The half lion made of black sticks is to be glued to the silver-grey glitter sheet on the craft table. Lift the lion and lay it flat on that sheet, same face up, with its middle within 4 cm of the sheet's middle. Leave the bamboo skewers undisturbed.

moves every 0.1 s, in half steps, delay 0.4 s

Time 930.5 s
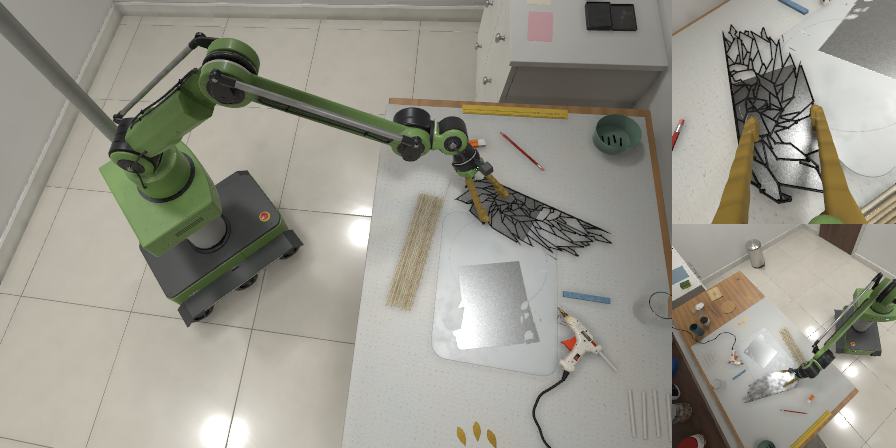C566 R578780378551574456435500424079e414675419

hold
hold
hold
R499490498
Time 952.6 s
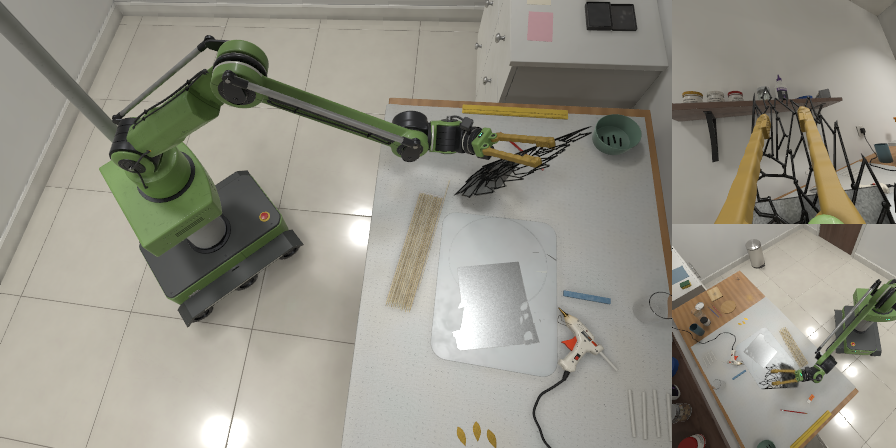C566 R588708379567450445436500423043e417680422

hold
hold
R494496490500506500500
R490496478500512500500
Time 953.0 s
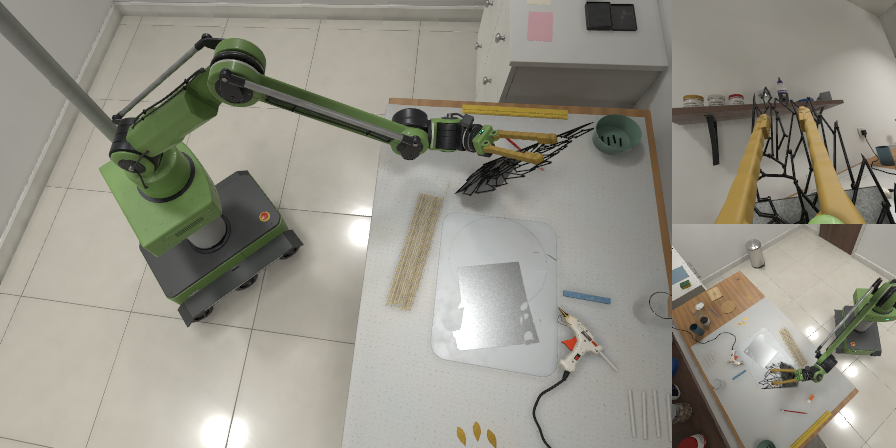C566 R588706379567450445436500423043e416678422

R485496467500516500500
R482496457500520500500
R477494449500524500500
R473494442500524500500
R470494432502524499500
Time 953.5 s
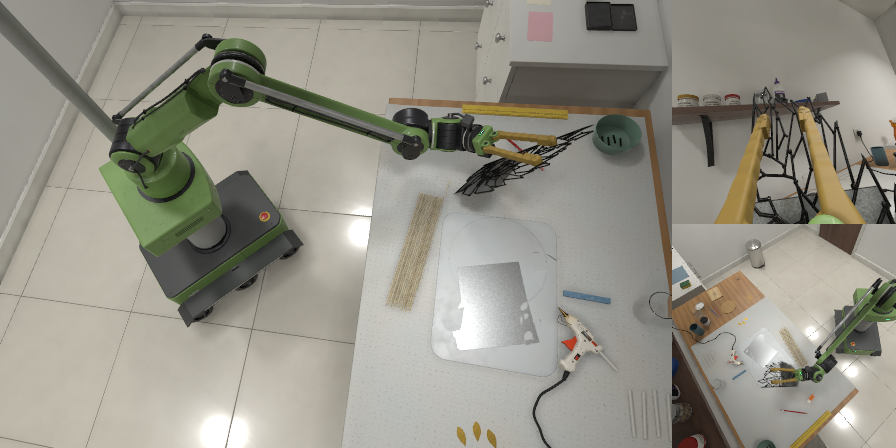C566 R587705377564449443433499426043e417679422

R467496424502524499500
R465496421500524500500
R463496417500524500500
R463498417502524499500
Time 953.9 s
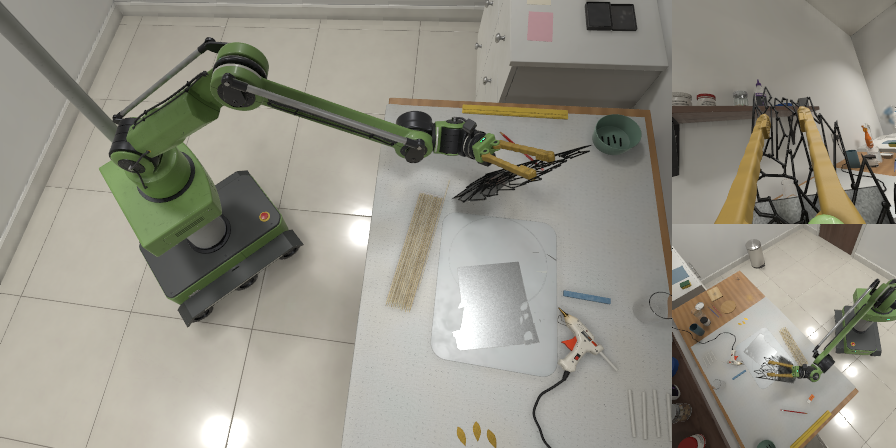C566 R583705366555449433422499437043e418680420

R465500421502524499500
R465500425500524500500
R469502435500522500500
R473502442500522500500
